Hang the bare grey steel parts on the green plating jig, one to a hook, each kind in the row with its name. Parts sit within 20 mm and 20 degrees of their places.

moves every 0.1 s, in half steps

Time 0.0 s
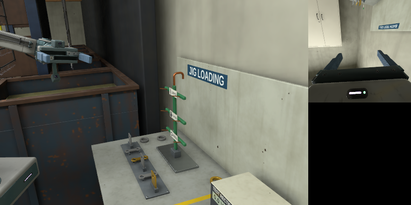C518 R436522422563508423576513563110e317496441

hold
B502500504
B508500516
B516500533
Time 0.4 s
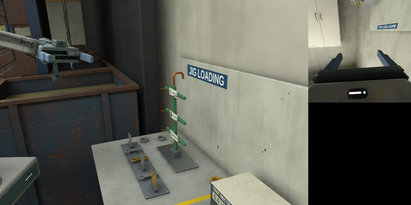C518 R438522424565507424575513565110e318496441

B524501550
R502500504 B529502562
B533502570
R500500502 B535502572
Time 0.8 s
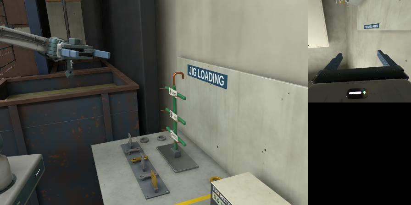C518 R449522447577507437562513578110e328496441

B536502572
B534502569
B530502561
B523501549
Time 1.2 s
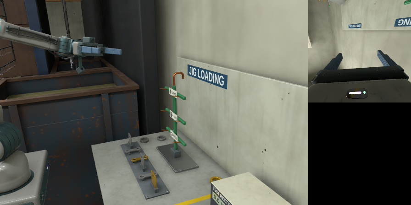C518 R456522470587508451547513587110e339496444

B516501533
B509501517
R500500496
hold
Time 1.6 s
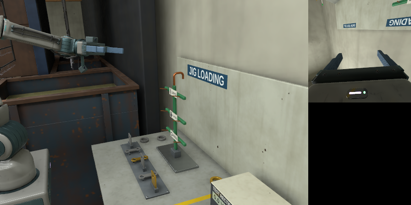C518 R458522479590508457542513590110e343496445

hold
hold
hold
R500512514493498507460 B500500500
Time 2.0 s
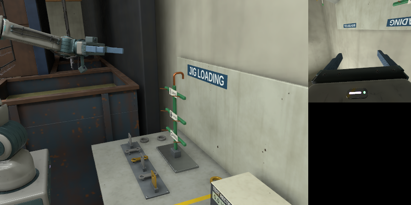C518 R458522478590508457542514590110e342496445

R500528530482496516500
R502550554469492530500
R504568570460488539500
R504580586451484546500
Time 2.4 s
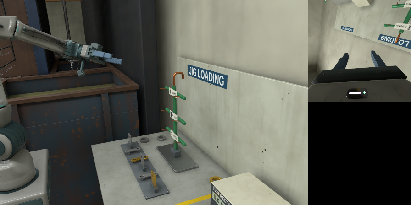C518 R458533490590518460529543585070e354495445

R503588594445480549500
R503590596445476549500
R503592596445472549500
R501596591441466549500
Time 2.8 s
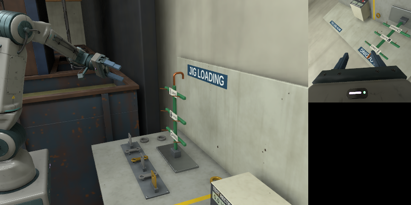C518 R458553511587535466493579561070e384497450

R504600584439460549500
R508602566439454549500
R510606547439448547500e571534518
R511606523439440543500e556526497
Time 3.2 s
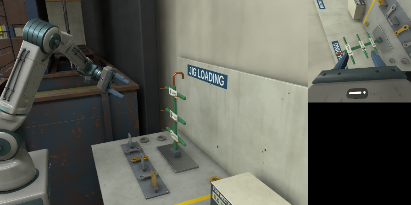C518 R459575524583551476450586512070e402505458

R515606504440434539500e544520481
R518602482444432535500e534510466
R518602464445430533500e529506454
R520600445445426529500e521504443
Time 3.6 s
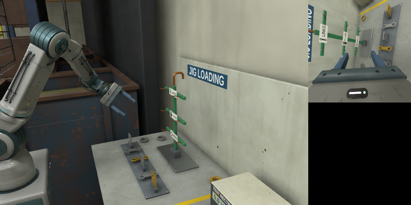C518 R463596519576564492441564451070e411508452

R520598433446424524500e517504436
R521596425450422520500e518506433
R521596423452420516500e523512435
R521596421451420514500e527518438
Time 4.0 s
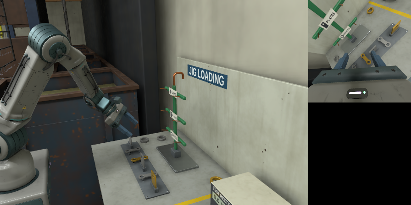C518 R467617503567574509477531408070e415510439

R517594425453420512500e532524444
R512592446459428509500e542534461
R506586469466438506500e548540478
R503568490476456503500e541536493
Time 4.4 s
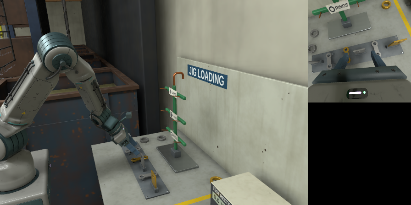C518 R470635493556581518524505403070e424517430

R500546498484472502500e532528500
R498524500492486501500e516514502
hold
hold
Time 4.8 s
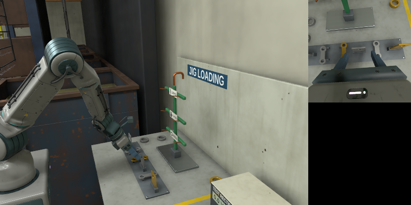C518 R469640493554582519533500406070e428521430

hold
R500500500500500500500
R502502500
R509516505
R517530510
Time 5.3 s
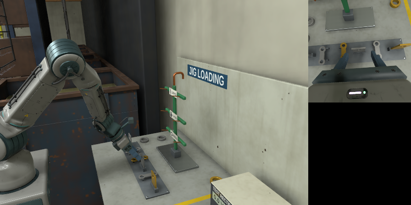C518 R470642494554582519533500406070e429522431

R524542513
R525544511
R523536509
R517526506e526532499
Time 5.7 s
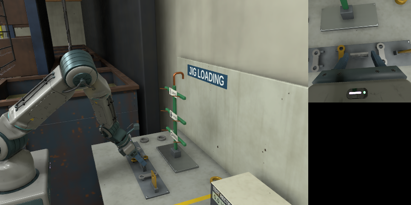C518 R475650496554582519533500406070e437531432

R513518505
R508512503
R504506502
hold
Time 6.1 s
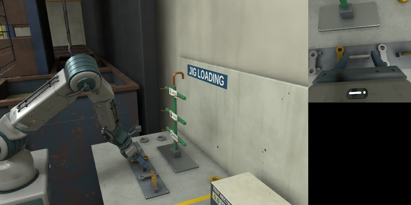C518 R477652497554582519533500406070e440534432

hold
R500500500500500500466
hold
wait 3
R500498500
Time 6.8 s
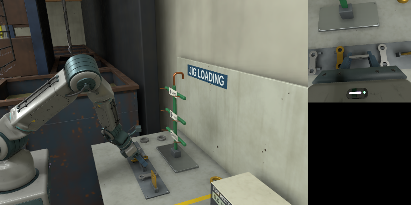C518 R477652497554582519533500406048e440534432

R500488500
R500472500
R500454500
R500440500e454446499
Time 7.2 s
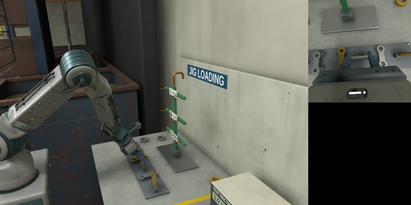C518 R477647497554582519533500406048e436529433

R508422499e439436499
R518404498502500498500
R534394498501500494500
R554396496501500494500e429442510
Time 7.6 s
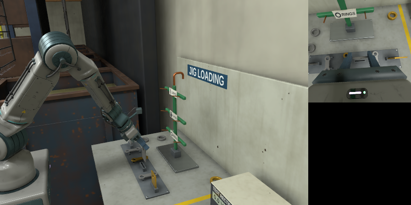C518 R481629497555581520533500406048e421515434

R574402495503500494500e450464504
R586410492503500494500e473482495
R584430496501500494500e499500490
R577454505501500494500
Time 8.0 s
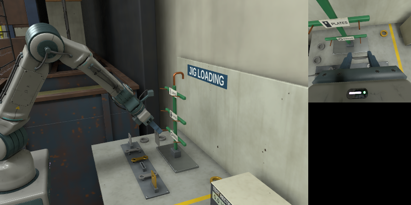C518 R497610496559578521533500406047e415510433

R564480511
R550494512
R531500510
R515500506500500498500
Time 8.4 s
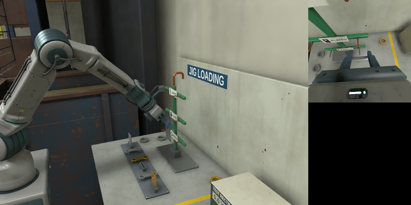C518 R508608498560577521534500406047e421515432

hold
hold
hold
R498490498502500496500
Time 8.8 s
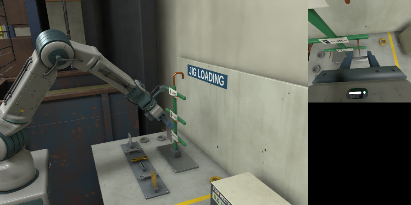C518 R509608498560577521533500406047e421515433

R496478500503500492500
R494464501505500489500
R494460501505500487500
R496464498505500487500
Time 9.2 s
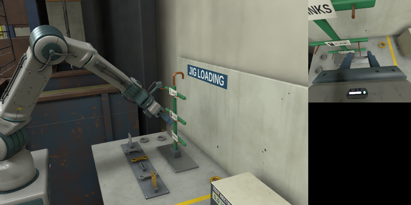C518 R508602498566572523533500406047e416511434

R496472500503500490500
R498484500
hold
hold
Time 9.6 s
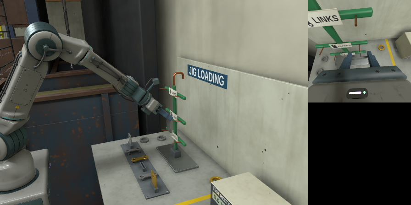C518 R507598498569568524533500406047e413509435

hold
R513504505
R525506507
R531508510
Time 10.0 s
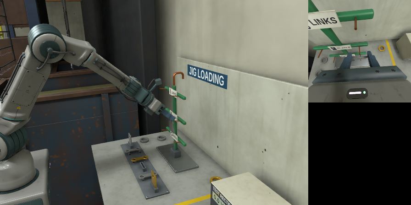C518 R511599500569568524533500406047e415510435

R531508510
R529508509
R527508509
R521508508
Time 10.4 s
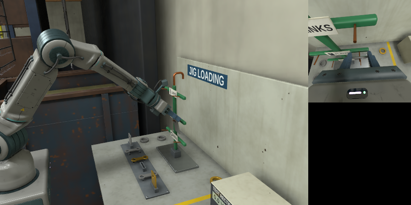C518 R517601502569568524533500406047e421514436

R513510507
hold
hold
R500502500
hold
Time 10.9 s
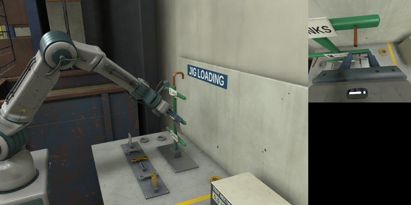C518 R518602502569568524533500406047e422516436

R500502500500498500519
hold
hold
hold
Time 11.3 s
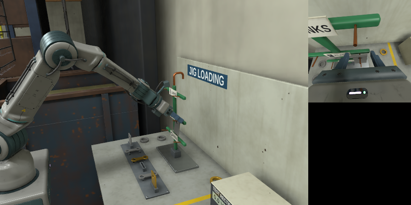C518 R518602502569568525534500406066e423516436

hold
hold
R496498498
R483492494
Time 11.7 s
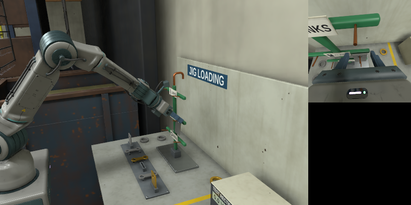C518 R517602502569568525534500406066e422515436

R466482488
R445474480e448464488
R427476480500502500504e436458489
R414496502500502502500
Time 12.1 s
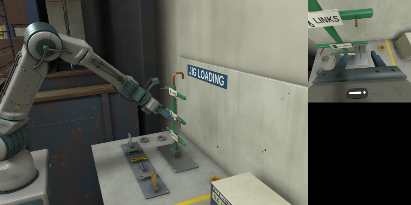C518 R505597498569568524533500406070e413509434

R405520533498500504500
R407540561497500508500
R410548577497500508500
R411554583497500508500e527516539
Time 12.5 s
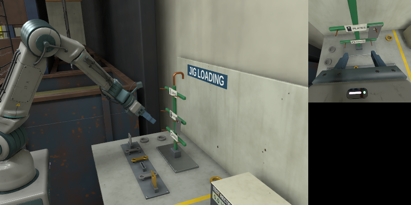C518 R485606511566572523533500406070e409506440

R411554585499500508500e533522544
R411554585499500508500e534526552
R409552585497500508500e533530561
R409552585497500508500
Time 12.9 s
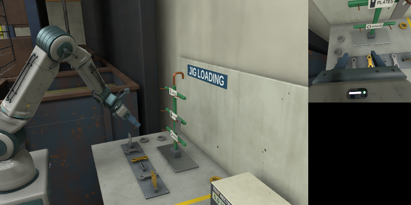C518 R466617529562576522533500406070e416512451

R411552585497500506500
R413552583497500506500
R419554580499500508500
R449564562499500506500e532556567
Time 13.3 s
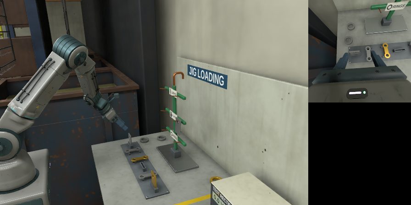C518 R449628546558579520533500406070e420520468

R481572541498500504500
R505564522
R509544511500498502500
R506522503
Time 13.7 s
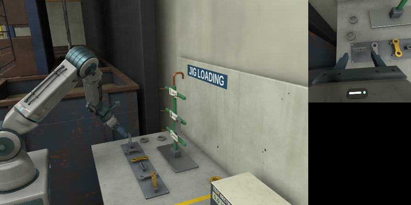C518 R449640550556580520533500406070e426530476

R504508500
hold
hold
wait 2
R508514503
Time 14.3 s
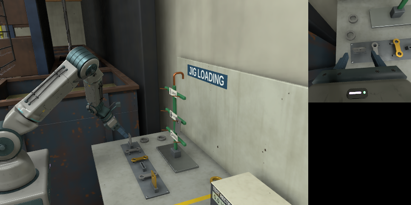C518 R449640550556580520533500406070e427531477

R517530506
R525542509
R525542509
R523534507
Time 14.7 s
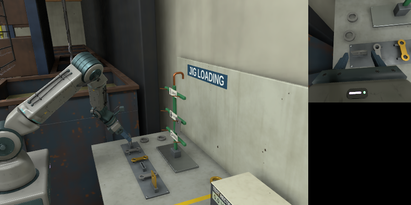C518 R454648552556580520533500406070e430537479

R517526506
R513518505e514522502
R508512503e512516499
R504506502e506508499
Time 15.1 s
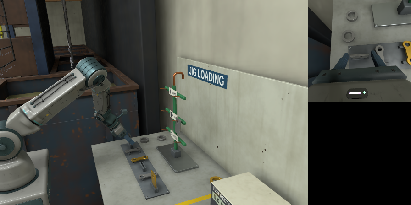C518 R456652553556580520534500406070e433542480

R502502500
hold
hold
R500500500500500500466
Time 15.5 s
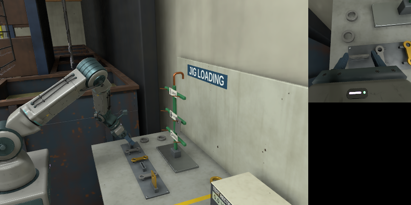C518 R457653553556580520533500406068e433542480

hold
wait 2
R500498500
hold
R500488500
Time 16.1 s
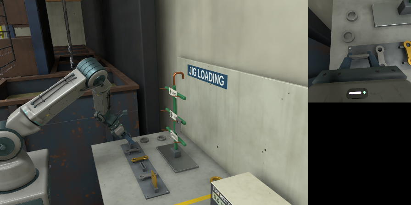C518 R457653553556580520534500406048e433542480

R500472498
R502454498
R502440498
R507424495
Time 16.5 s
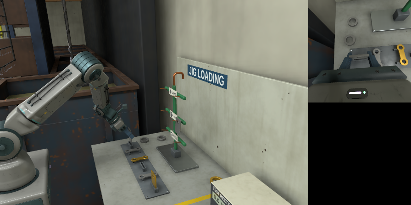C518 R457642553556580520534500406048e430536478

R515410488502500498500
R533404474502500496500e475442445
R552406460502500496500e480448434
R568418448502500496500
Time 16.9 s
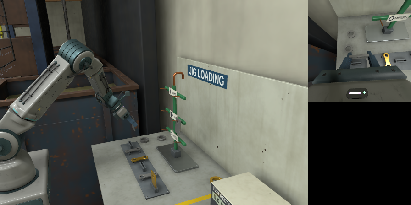C518 R465623547558579521534500406048e425524467

R580430440501500494500
R582438440501500494500
R584442440501500494500
R579452450502500496500
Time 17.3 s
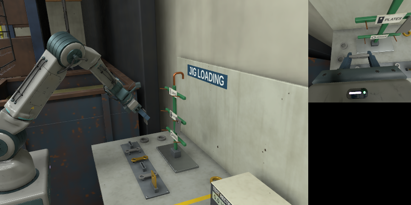C518 R483610535561576522534500406048e422517454

R571470473502500496500
R562486495
R547498509e528524499
R531502508
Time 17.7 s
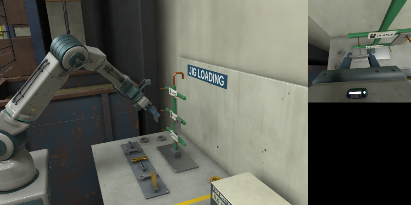C518 R494608534562575522534500406048e425519451

R515500504
hold
hold
hold
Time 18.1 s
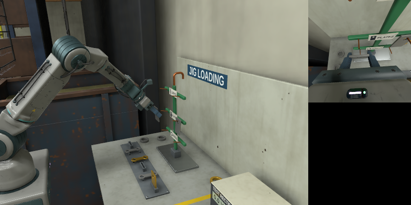C518 R495608534562575522534500406048e426520451

R513504505
R523508509
R529510511
R529508511
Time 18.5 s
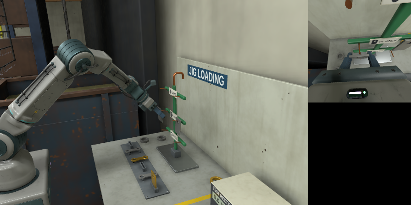C518 R500609536562575522534500406048e429523452

R527506509
R525510507
R521510506
R515508506
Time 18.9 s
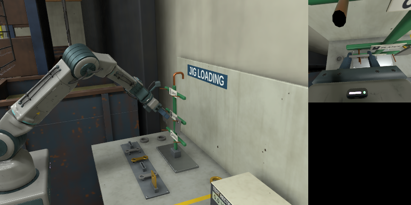C518 R505612537562575522534500406048e432527454

R506504503
R502502502
hold
hold
R500502500500500500518
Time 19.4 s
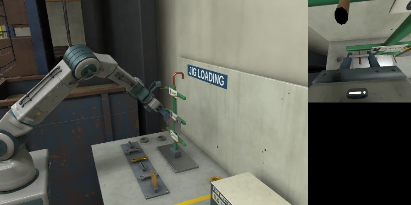C518 R506612538562575522534500406048e433528454

hold
hold
hold
hold
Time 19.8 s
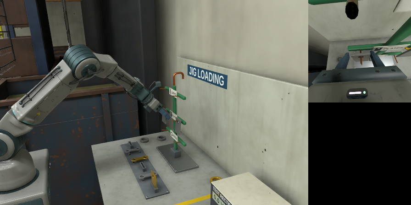C518 R505612539562575523535500406065e433528455

R501500494
R493496491
R478488484
R455478479
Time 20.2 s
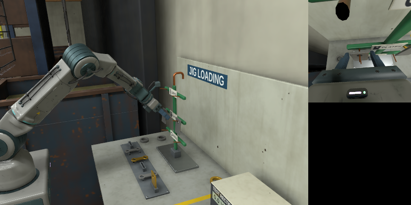C518 R504611537562575523534500406066e432526453

R437472477
R427480478509512505480
R425498481526532513500
R430514490543552519500e475478495
